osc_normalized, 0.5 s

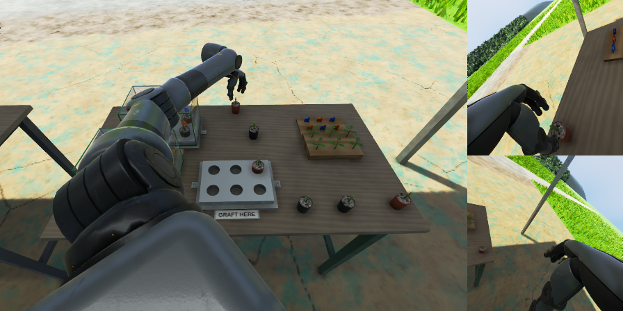R 513 -304 1319, 0 0 -100, 100 0 0, 96, tips 17 -13 122, 29 106 123, 6 107 125, -18 107 121. L 596 670 921, 0 0 -100, -97 -26 0, 52, tips 17 -12 124, 27 -80 124, 6 -81 124, -13 -40 67. Base. Head 52 50. Camera 98 60 1446, 40 50 -77, 78 -62 0

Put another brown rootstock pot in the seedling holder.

[0.000, 0.000, 0.000, 0.000, 0.000, 0.000, -1.00, 0.000, 0.000, 0.000, 0.000, 0.000, 0.000, 0.000, 0.000, 0.000, 0.000, 0.000, 0.000, -0.005, 0.006, -0.304, 0.000, 0.000, 0.000, -0.08, 0.000, 0.000, 0.000, 0.000, 0.000, 0.000, 0.000, 0.000, 0.000, 0.000, 0.000, 0.000, 0.000, 0.000, 0.000, 0.000, 0.000]
